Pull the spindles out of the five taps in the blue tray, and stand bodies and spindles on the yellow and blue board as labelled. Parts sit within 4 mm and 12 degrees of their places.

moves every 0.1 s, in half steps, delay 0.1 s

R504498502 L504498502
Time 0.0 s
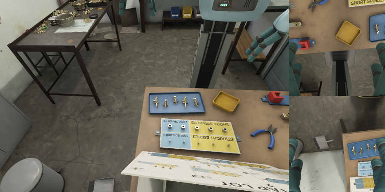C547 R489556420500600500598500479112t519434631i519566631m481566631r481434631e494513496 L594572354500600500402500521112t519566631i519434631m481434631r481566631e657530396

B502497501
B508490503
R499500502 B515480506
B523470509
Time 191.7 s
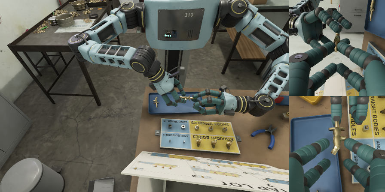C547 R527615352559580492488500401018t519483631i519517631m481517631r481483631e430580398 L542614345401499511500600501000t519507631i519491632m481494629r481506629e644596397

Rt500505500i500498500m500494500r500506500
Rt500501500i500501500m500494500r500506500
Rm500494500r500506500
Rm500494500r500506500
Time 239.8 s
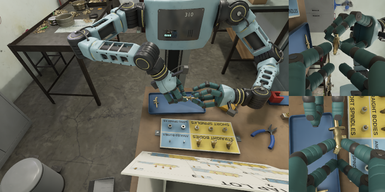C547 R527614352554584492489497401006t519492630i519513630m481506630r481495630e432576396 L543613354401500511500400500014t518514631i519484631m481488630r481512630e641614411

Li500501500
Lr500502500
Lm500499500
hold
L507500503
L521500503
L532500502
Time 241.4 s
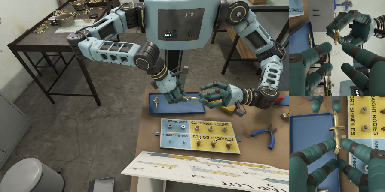C547 R527614352554584492489497401006t519492630i519513630m481506630r481495630e432576396 L550613354401500511500400500014t518515631i519485631m481485631r481515631e644612414

R464516483500508500500 L480466491529476452500t500496500
R449520476500510500500 L464466479539464434500t500495500i500505500m500505500r500496500
R439526470500512500500 L445480461547452423500i500505500m500505500r500496500
R432528466500514500500 L432494447550440420500t500495500r500496500
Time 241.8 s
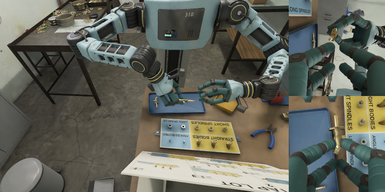C547 R523616350554584491486498401006t519492630i519513630m481506630r481495630e430577398 L548610352402519503480403487005t518511631i519490631m481490631r481511631e649603410

R430530465502516501500 L422504435549428419500t500495500i500504500m500504500r500496500
R431532464500516500500 L416510430544420419500i500503500r500496500
R432532466500516500500 L416514430537412420500t500499499i500502499r500499499
R436536468500514500500 L416520434527406422500t500496498i500507497m500506497r500495498
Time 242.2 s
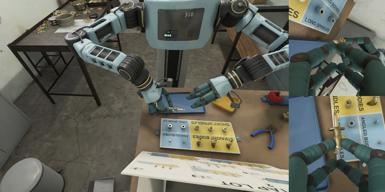C547 R513621344553584487479498402006t519492630i519513630m481506630r481495630e426578402 L536612343421560487452427451000t518506632i519493632m481494631r481508631e642593393

R449542476500514500500 L423534453519402425500m500507497r500494498
R465550481500514500500 L434546472512404431500r500494498
R482550492500512500500 L452550489505418443500
R493542497500510500500 L470544497501436456500
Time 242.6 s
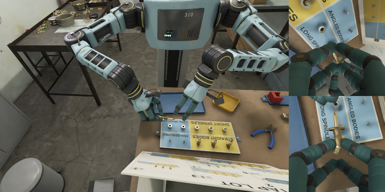C547 R504627339552584483471499404006t519492630i519513630m481506630r481495630e424580405 L525618334463588470461456419000t518506631i519494631m481495631r481507631e617587374

L486530502498460471500
R502512501
Lm500505498r500495498
hold
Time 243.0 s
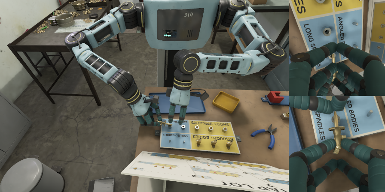C547 R503633338552584481467499406006t519492630i519513630m481506630r481495630e424582406 L522624334490593464476463410000t518506631i519494631m481495631r481507631e601585370

Lt500497499
Li500506498r500496498
hold
Li500505498
R504498502 L504500502
hold
R504498502 Lt500497498
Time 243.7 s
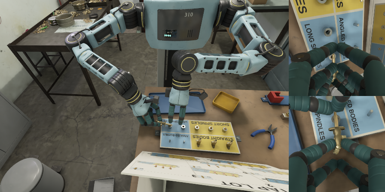C547 R503633338552584481467499406006t519492630i519513630m481506630r481495630e424582406 L522624334491593464477463410000t518506631i519494631m481495631r481507631e601585369

R504498502
hold
Lt500498499m500504498r500496498
Li500504498
hold
Le503486497
Re502494496 Li500504498e506458492
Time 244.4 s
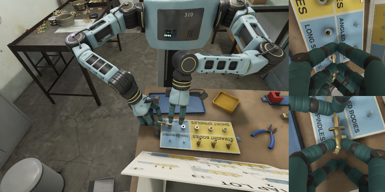C547 R503633338552584481467499406006t519492630i519513630m481506630r481495630e424582406 L522625334491593464477463410000t518507631i519494631m481495631r481507631e601585370

Le507428490
Le509404491
Re501500498 Lr500497498e503394495
Le497394501
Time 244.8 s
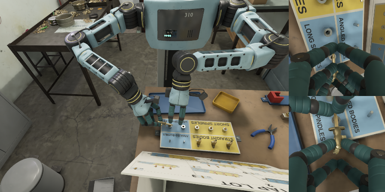C547 R503633338552584481467499406006t519492630i519513630m481506630r481495630e424581406 L522625334491593463477462410000t518507631i519494631m481495631r481507631e602576368

Le491406505
hold
Li500503498
Lt500498499m500503498
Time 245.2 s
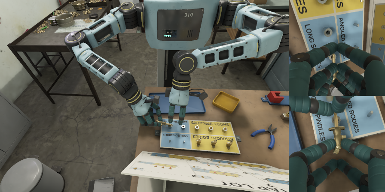C547 R503633338552584481467499406006t519492630i519513630m481506630r481495630e424582406 L522625334491593463477462410000t518507631i519494631m481495631r481508630e601561368

hold
hold
R504500502 L501506503
R506502501 L500514504
R507502499501498503500 L502522505
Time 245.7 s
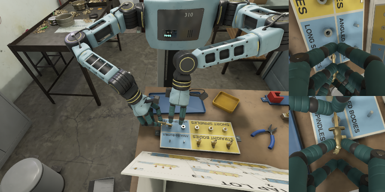C547 R503633338552584481467499406006t519492630i519513630m481506630r481495630e424582406 L522625334491593464477463410000t518507631i519493631m481495630r481508630e601560369

R507504499 L502524505
L502522505
R504502502500500500500 L501516503
L500512504499500502500
